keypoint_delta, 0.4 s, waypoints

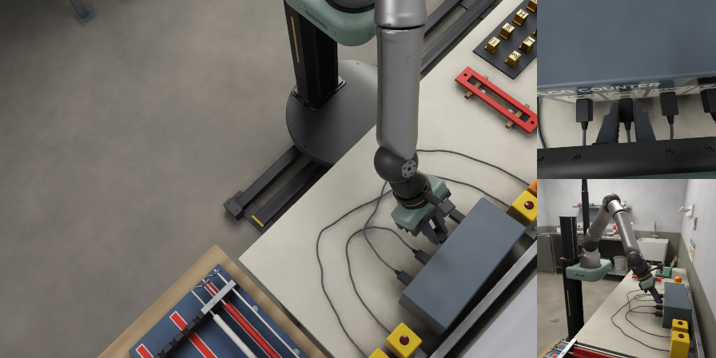R 193 1160 329, 40 84 -36, -67 0 -74, 17. Camera 1204, -12 92 37, 99 13 0

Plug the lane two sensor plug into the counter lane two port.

R509501493490498487512498512
